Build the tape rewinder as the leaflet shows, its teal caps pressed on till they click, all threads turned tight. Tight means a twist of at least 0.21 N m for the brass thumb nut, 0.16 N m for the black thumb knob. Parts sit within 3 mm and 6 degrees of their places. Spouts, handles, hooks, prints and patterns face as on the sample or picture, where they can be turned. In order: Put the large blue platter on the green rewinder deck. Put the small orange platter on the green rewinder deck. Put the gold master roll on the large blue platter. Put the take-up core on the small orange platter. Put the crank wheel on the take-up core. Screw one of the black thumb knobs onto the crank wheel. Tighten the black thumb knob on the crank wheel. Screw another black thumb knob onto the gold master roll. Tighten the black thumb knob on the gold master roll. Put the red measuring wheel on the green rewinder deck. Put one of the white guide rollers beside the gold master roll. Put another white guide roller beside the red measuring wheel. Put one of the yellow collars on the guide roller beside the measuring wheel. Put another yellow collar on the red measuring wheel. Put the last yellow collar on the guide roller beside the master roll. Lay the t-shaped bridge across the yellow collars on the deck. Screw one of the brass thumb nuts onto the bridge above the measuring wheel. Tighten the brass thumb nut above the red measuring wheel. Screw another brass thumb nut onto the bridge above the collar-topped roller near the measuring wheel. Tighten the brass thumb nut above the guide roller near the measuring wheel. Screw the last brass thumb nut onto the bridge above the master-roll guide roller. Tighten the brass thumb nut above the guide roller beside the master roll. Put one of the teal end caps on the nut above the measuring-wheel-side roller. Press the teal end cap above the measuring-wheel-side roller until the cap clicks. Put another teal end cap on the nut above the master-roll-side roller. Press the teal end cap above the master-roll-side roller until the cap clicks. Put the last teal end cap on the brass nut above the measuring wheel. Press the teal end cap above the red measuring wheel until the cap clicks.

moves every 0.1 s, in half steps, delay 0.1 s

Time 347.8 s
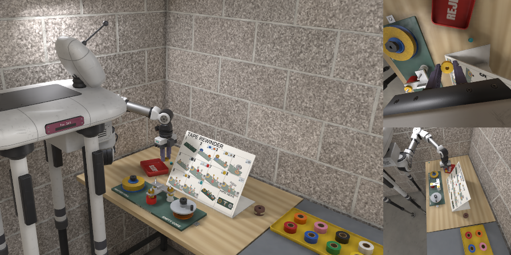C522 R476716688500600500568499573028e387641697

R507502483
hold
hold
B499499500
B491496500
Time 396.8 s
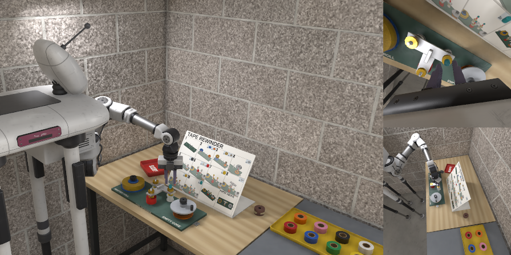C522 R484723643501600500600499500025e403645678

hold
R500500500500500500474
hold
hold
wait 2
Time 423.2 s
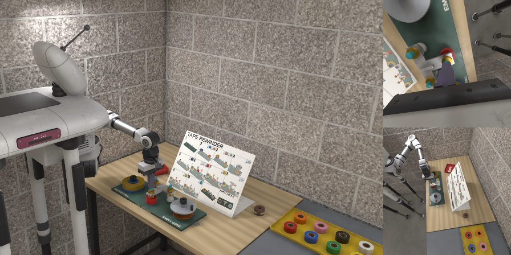C522 R462725637500600501426501433000e383652678

hold
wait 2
R500490500
R500466500
R501430501
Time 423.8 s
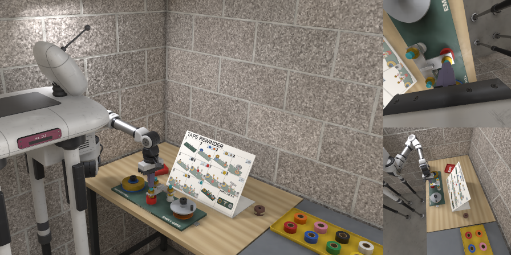C522 R462722637500600500426500433000e383651678

R500402500500500500540
R500394500500500500540
R501404499500500500540
R501428499499500501540
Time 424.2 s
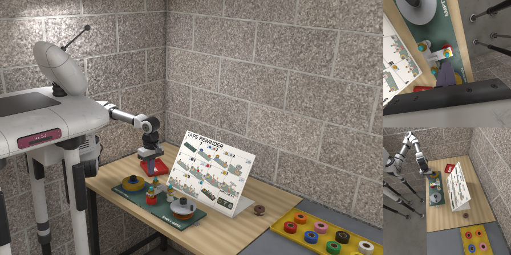C522 R462703638500600501426501433013e380643675

R499454499499500501540
R500478500500500500540
R500494500500500500538
hold
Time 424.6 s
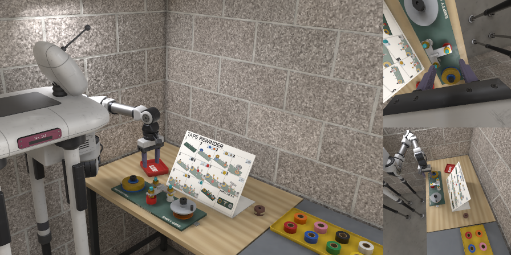C522 R462696637500600500426500433071e380641674

hold
hold
hold
hold
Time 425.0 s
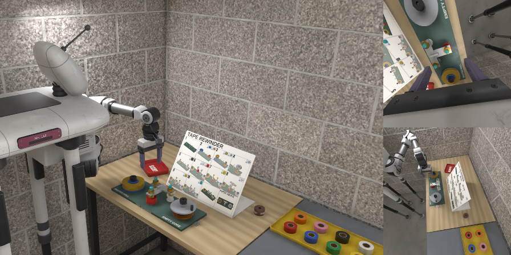C522 R462697637500600500426500433080e380641674

hold
hold
hold
hold
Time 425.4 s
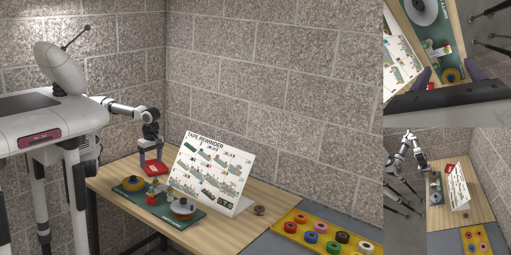C522 R462697637500600500426500433080e380641674

done
